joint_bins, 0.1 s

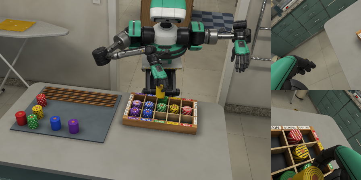R joints 86 43 -63 120 63 -82 42, 489 -48 163, -1 0 -100, 87 49 -1, 46, tips 15 15 124, 23 75 125, 6 75 125, -10 42 56, -22 42 51. L joints 110 90 -64 119 89 -88 29, 443 363 293, 0 0 -100, -100 0 0, 96, tips 15 12 123, 21 -106 124, 4 -106 125, -13 -107 122, -28 -104 102. Torso joints 188. Base. Camera 1873 -212 1057, -83 1 -55, 0 100 2

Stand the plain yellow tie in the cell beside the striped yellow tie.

131 116 122 121 125 130 128 82 128 128 128 128 128 128 128 128 128 128 128 128 128 128 128 128 128 128 128 128 128 128 255 128 128 128 128 128 128 128 128 128 128 128 128 128 128 128 128 128 128 128
